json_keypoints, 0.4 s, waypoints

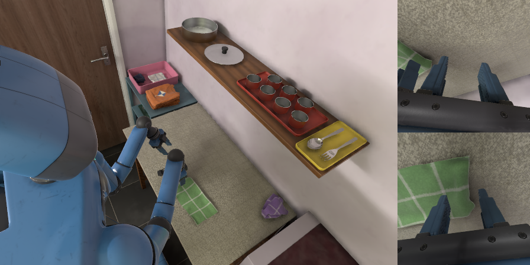R 439 170 63, 11 0 -99, -1 100 0, 48. L 452 340 129, 41 -23 -88, 73 67 16, 50. Base. Camera 122 -367 1147, 40 53 -75, 84 -54 7
{"right": {"points": [426.6, 169.8, 182.8, 439.6, 136.5, 63.4, 439.0, 204.1, 63.6]}, "left": {"points": [403.6, 368.5, 235.2, 477.9, 363.9, 134.7, 426.8, 316.9, 123.6]}, "base": [0.0, 0.0, 0.000]}

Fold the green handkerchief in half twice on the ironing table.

{"right": {"points": [445.8, 169.6, 136.1, 446.5, 134.9, 16.4, 445.9, 202.6, 15.9]}, "base": [-0.1, 0.0, 0.000]}
